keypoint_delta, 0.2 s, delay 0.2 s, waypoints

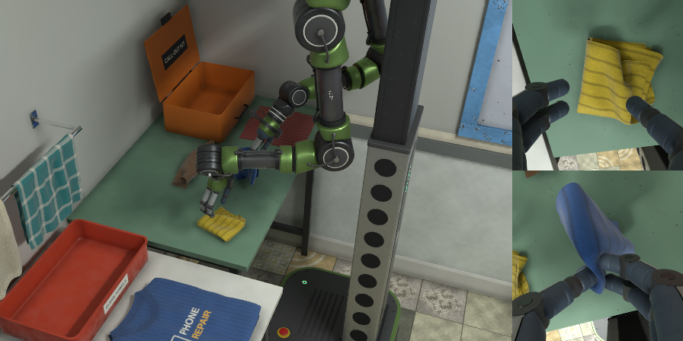R 11 1258 1761, -35 93 13, 53 8 84, 0, tips 0 -7 141, 12 9 145, -12 12 145. L -110 1298 1530, -14 99 5, 57 4 82, 54, tips 0 36 145, 12 -35 147, -12 -35 146. Base. Camera 1401, 1 60 80, 100 -1 0

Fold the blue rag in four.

R483498456497497504493496496t500511494i500489495m500486494 L493501482504500503498499496t500500500i500500500m500500500 B500500500
